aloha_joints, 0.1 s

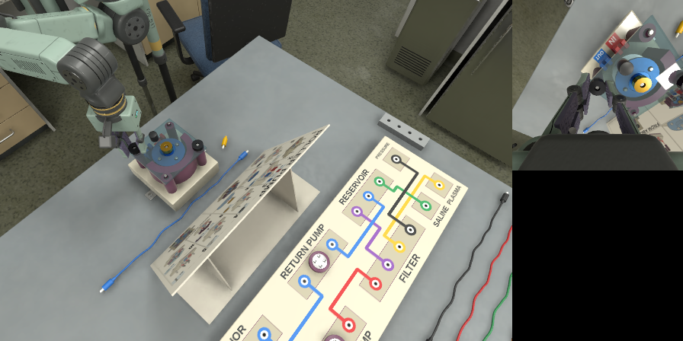R joints 89 112 -71 100 -64 103 64, 603 -254 139, 0 0 -100, 73 69 0, 25. Torso joints 602. Base. Camera 1075 -373 783, -30 37 -88, 74 67 3
[1.560, 1.960, -1.239, 1.749, -1.118, 1.802, 1.122, 0.21, 0.602, 0.000, 0.000, 0.000]

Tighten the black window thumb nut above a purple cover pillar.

[1.558, 1.956, -1.235, 1.752, -1.121, 1.807, 1.625, 0.00, 0.602, 0.000, 0.000, 0.000]
